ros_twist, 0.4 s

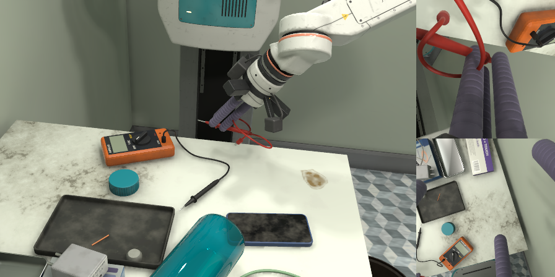R 664 -336 408, 57 -10 -81, 35 -87 35, 116. L 477 47 72, -13 -56 -82, 75 -60 29, 12. Camera 1273 95 579, -82 -7 -57, -12 99 5

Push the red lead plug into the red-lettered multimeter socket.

right_twist: {linear: {x: 0.000, y: 0.000, z: 0.000}, angular: {x: 0.00, y: 0.00, z: 0.00}}
right_gripper: {position: 0.116}
left_twist: {linear: {x: 0.051, y: 0.043, z: 0.014}, angular: {x: 0.00, y: 0.02, z: -0.72}}
left_gripper: {position: 0.009}
